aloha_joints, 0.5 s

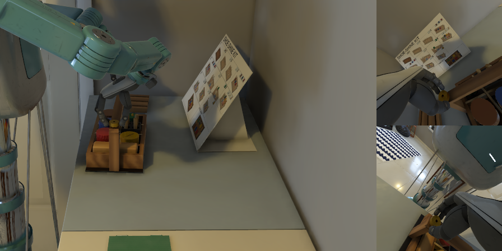R joints 62 1 -88 62 97 -91 -113, 329 14 159, -1 1 -100, -99 12 1, 27, tips 15 26 125, 24 68 125, 6 68 125. L joints -16 47 -10 126 13 -65 47, 344 326 160, 0 0 -100, -99 -16 0, 28, tips 15 -25 124, 24 -68 125, 7 -68 125. Torso joints 456. Base. Camera 389 -1411 800, 9 91 -41, 100 -8 5
[-0.286, 0.823, -0.182, 2.207, 0.219, -1.132, 0.827, 0.29, 0.015, -0.025, 0.124, 0.024, -0.068, 0.125, 0.007, -0.068, 0.125, 1.081, 0.016, -1.534, 1.090, 1.698, -1.592, -1.968, 0.28, 0.015, 0.026, 0.125, 0.024, 0.068, 0.125, 0.006, 0.068, 0.125, 0.456, 0.000, 0.000, 0.000]

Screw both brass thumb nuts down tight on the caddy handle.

[-0.186, 0.533, -0.214, 2.203, -0.114, -1.524, 1.088, 0.23, 0.015, -0.025, 0.124, 0.024, -0.063, 0.125, 0.007, -0.061, 0.125, 1.129, -0.131, -1.647, 0.961, 1.652, -1.743, -2.316, 0.21, 0.015, 0.029, 0.124, 0.024, 0.064, 0.125, 0.006, 0.063, 0.125, 0.457, 0.000, 0.000, 0.000]
